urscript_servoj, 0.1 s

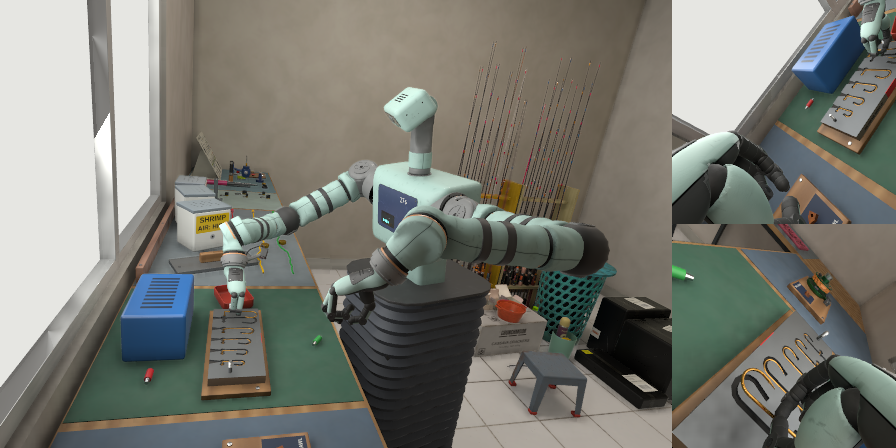R joints 64 19 -40 69 90 -80 -8, 566 25 43, 0 0 -100, 26 97 0, 0, tips 15 33 90, 16 43 91, 6 38 54. L joints 34 99 -20 105 119 -63 13, 490 399 216, 0 0 -100, -91 43 0, 1, tips 15 -29 90, 15 -50 92, 5 -36 62. Torso joints 219. Base. Camera 819 903 569, -48 -83 -29, -88 46 12
servoj([1.1222, 0.3376, -0.7064, 1.2113, 1.5794, -1.4020, -0.1386]) # right
rq_move(255) # right
set_thumb([0.015, 0.033, 0.090]) # right
set_index([0.016, 0.043, 0.091]) # right
set_middle([0.006, 0.038, 0.054]) # right
servoj([0.5865, 1.7282, -0.3426, 1.8413, 2.0856, -1.1035, 0.2315]) # left
rq_move(251) # left
set_thumb([0.015, -0.029, 0.090]) # left
set_index([0.015, -0.050, 0.092]) # left
set_middle([0.005, -0.036, 0.062]) # left
set_torso([0.219])
set_base([0.000, 0.000, 0.0000])

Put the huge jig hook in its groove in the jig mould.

servoj([1.1097, 0.3324, -0.7094, 1.2020, 1.5602, -1.3830, -0.1473]) # right
set_thumb([0.015, 0.036, 0.088]) # right
set_index([0.017, 0.040, 0.090]) # right
set_middle([0.006, 0.037, 0.055]) # right
rq_move(252) # left
set_thumb([0.015, -0.030, 0.090]) # left
set_index([0.015, -0.049, 0.092]) # left
set_base([0.000, 0.000, 0.0004])
